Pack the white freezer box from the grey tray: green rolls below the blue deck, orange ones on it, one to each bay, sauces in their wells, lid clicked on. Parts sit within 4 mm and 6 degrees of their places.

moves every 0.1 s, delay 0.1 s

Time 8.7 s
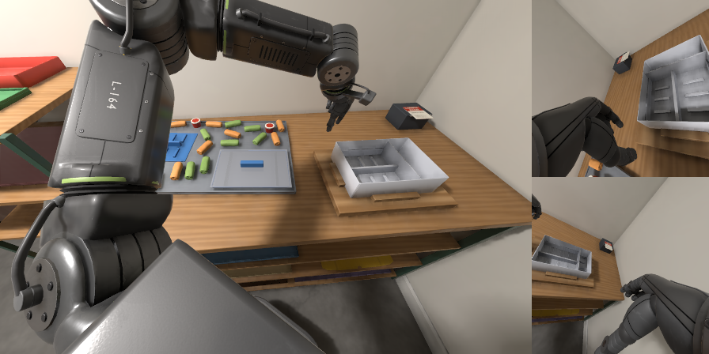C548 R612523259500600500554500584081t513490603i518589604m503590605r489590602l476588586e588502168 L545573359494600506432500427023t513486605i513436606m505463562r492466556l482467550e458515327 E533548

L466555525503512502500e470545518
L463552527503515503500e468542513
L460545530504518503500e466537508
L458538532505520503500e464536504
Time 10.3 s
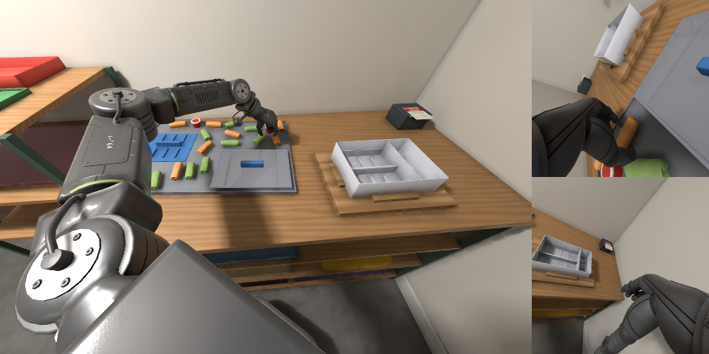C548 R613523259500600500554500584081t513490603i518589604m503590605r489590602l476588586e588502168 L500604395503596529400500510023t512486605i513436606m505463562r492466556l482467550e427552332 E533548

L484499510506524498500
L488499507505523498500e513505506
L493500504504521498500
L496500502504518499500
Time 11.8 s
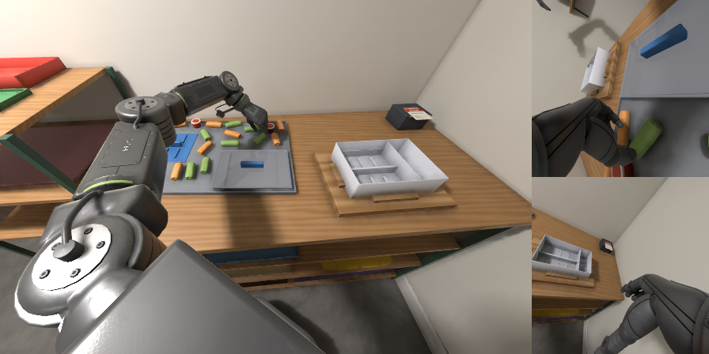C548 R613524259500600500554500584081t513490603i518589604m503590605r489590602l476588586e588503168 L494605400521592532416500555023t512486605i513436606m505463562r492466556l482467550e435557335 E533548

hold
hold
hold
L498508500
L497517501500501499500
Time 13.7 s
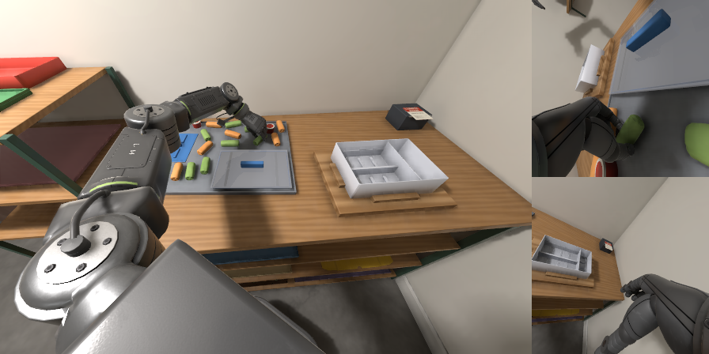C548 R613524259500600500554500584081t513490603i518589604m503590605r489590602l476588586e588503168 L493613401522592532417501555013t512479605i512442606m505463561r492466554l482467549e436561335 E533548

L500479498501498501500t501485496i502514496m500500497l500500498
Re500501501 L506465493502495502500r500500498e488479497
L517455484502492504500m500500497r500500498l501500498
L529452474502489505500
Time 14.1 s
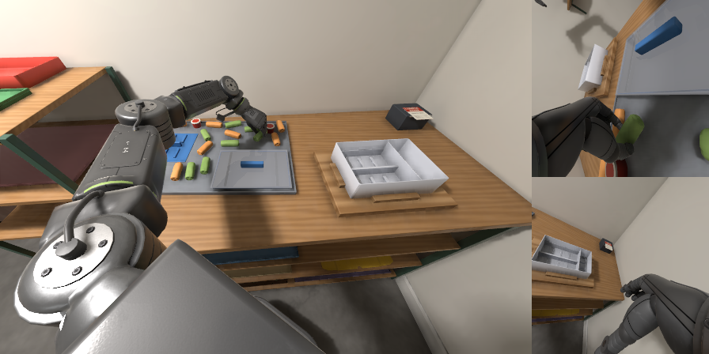C548 R612524259500600500554500584081t513490603i518589604m503590605r489590602l476588586e588502168 L494606400519592534415498552013t512478605i513442606m505463558r492466552l482467547e434558334 E533548

L539456466503489505500m500500498r500500498l500500498
L546463461503489505500m500500498r500500498l500500498
L550469458502489505500e506475499
L552473456502489505500m500500498r500499498l500499499e514473501
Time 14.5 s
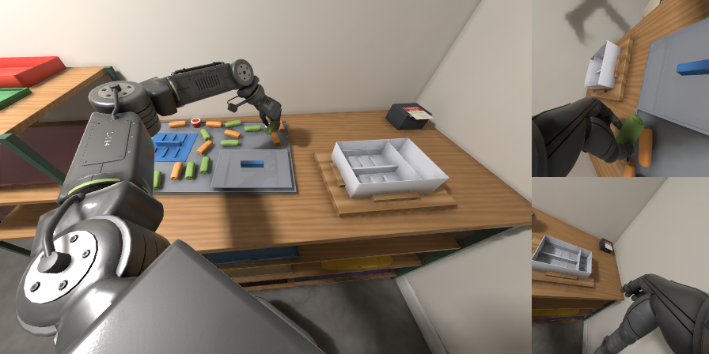C548 R613523259500600500554500584081t513490603i518589604m503590605r489590602l476588586e588502168 L506592389509592539409491541012t512478605i513442606m505463555r492466549l482467545e429549333 E533548

L553478455502489505500e523472503
L554483454501489505500e530473504
L555488454501489505500e537474504
L555492454501489505500m500499499r500499499l500499499e544474503
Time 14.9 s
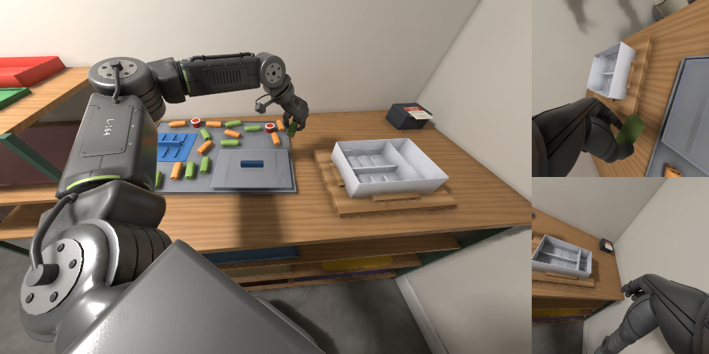C548 R613523259500600500554500584081t513490603i518589604m503590605r489590602l476588586e588502168 L524585375497591542405484529012t512478605i513442606m505463554r492465548l482466544e436540333 E533548

L555496454501489505500e550475501
L555498454501489505500e555476498
L555499453501489505500e560478495
L555499453501489505500e563481491
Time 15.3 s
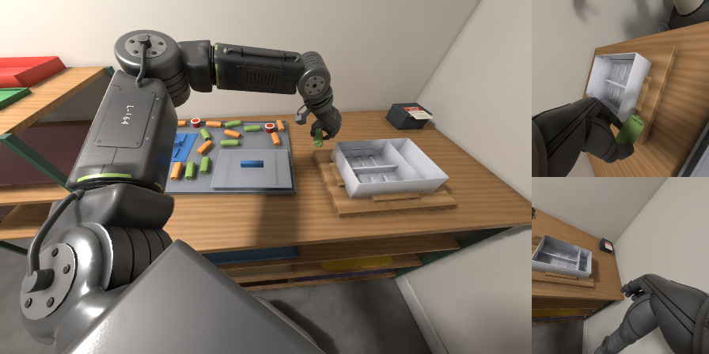C548 R612523259500600500554500584081t513490603i518589604m503590605r489590602l476588586e588502168 L542584360486590542404478516013t512478605i513442606m505462553r492465547l482465543e451531334 E533548

L555499454501490505500e566484486
L554501455501490504500e567488482
L553503455500490505500e568492478
L545508462500489505500
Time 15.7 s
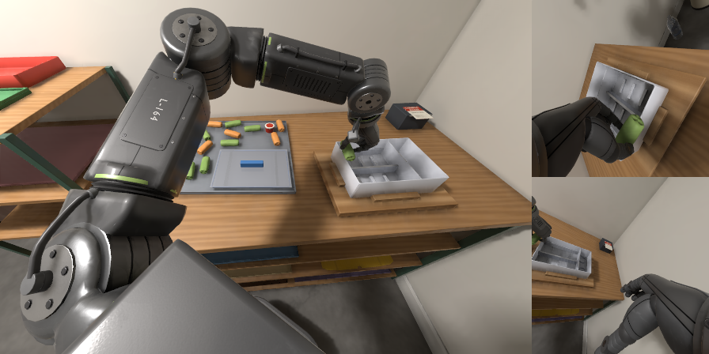C548 R612523259500600500554500584081t513490603i518589604m503590605r489590602l476588586e588502168 L560584345475588540404471504013t512478605i513442606m505462553r492465547l482465543e473525330 E533548

L531516473500490505500
L517518485500492503500
hold
L501505498500498500500
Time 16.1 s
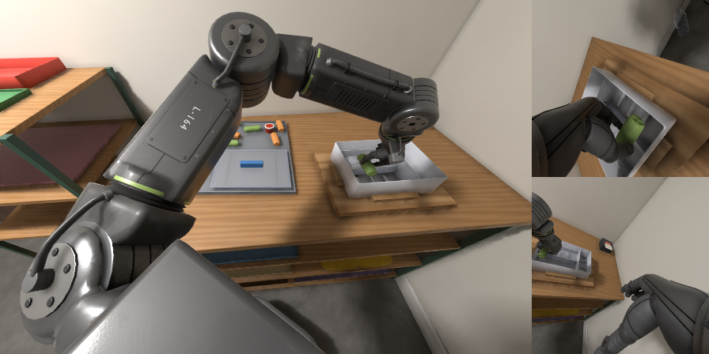C548 R612524259500600500554500584081t513490603i518589604m503590605r489590602l476588586e587502168 L570589337466587537406466494013t512478605i513442606m505462553r492465547l482465543e489525324 E533548

hold
hold
hold
hold
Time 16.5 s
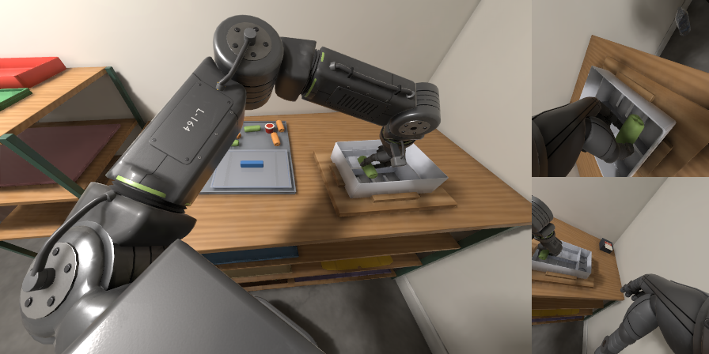C548 R612524259500600500554500584081t513490603i518589604m503590605r489590602l476588586e588502168 L571590336466587536406466493013t512478605i513442606m505462553r492465547l482465543e491526324 E533548

hold
L497499501
hold
hold
hold
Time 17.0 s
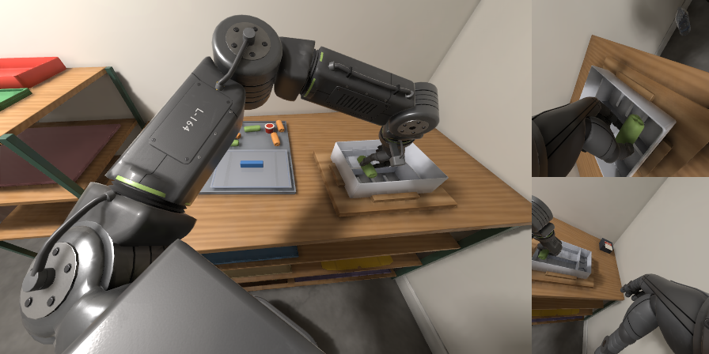C548 R612524259500600500554500584081t513490603i518589604m503590605r489590602l476588586e588502168 L570590337466587536406466493013t512478605i513442606m505462553r492465547l482465543e491526324 E533548

hold
L499508501
L498517502501501500500
L498527501
L497533500
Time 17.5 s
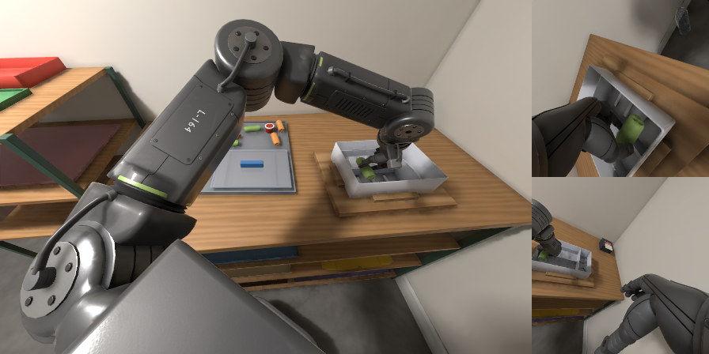C548 R612524259500600500554500584081t513490603i518589604m503590605r489590602l476588586e588503168 L570593337466586537406466493013t512478605i513442606m505462553r492465547l482465543e491527324 E533548

L497534499
L497532499e503522506
L497525500e502521506
L498517500e501515504
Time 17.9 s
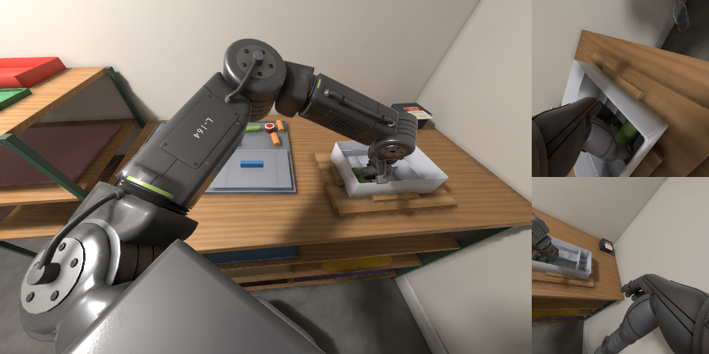C548 R612523259500600500554500584081t513490603i518589604m503590605r489590602l476588586e588502168 L570604337466586537406466493013t512478605i513442606m505462553r492465547l482465543e492533326 E533548

L498509500
hold
hold
hold
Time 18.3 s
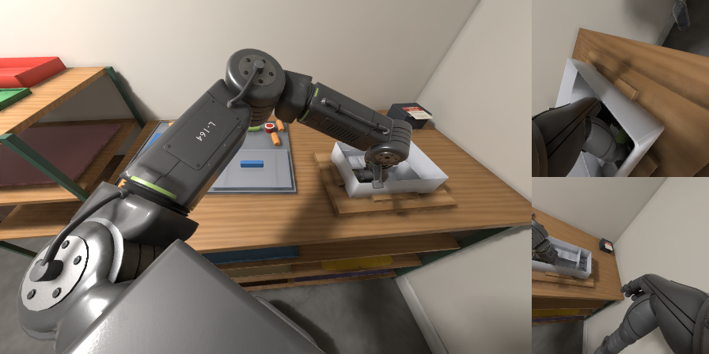C548 R612523259500600500554500584081t513490603i518589604m503590605r489590602l476588586e588502169 L570607337466586538406466493013t512478605i512443605m505462553r492465547l482465543e492536327 E533548

hold
L499499500500500500500
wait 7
Lt501489498i501509498
Lt500497500i500503500
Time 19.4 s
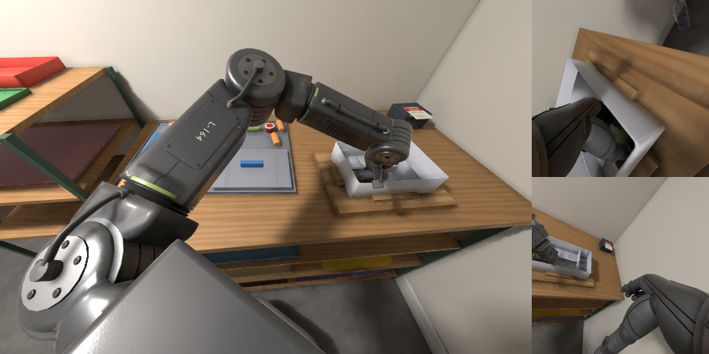C548 R612523259500600500554500584081t513490603i518589604m503590605r489590602l476588586e588502168 L570607337466586538406466493013t512479605i512443605m505462553r492465547l482465543e492536327 E533548

Lt500501500i500499500
Lt500501500i500499500
Lt500501500i500498500
Lt500502500i500497500
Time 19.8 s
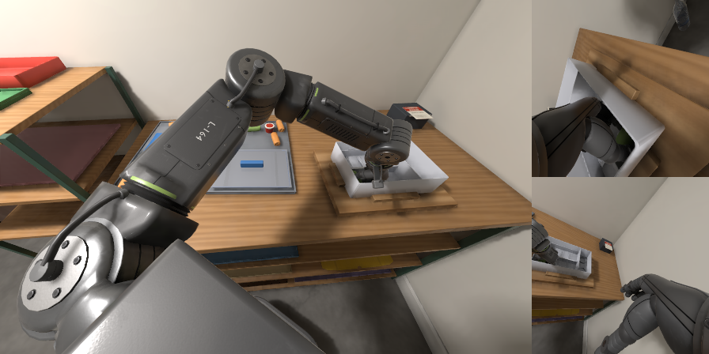C548 R612523259500600500554500584081t513490603i518589604m503590605r489590602l476588586e588502168 L570607337466586538406466493016t512481605i512442605m505462553r492465547l482465543e492536327 E533548

Lt500503499i500495500
Li500494500
hold
Li500495500
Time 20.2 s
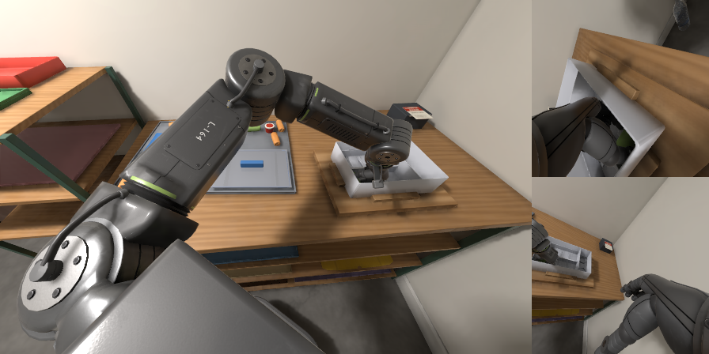C548 R612523259500600500554500584081t513490603i518589604m503590605r489590602l476588586e588502168 L570607337466586538406466493019t512483605i512440605m505462553r492465547l482465543e492536327 E533548

L499499500i500495500
L499495500
L500488500i501495501
L499477500t501500500i501500501m500501510r500502508l501502507
L499467500500499500500t501495500i500505500m500501509
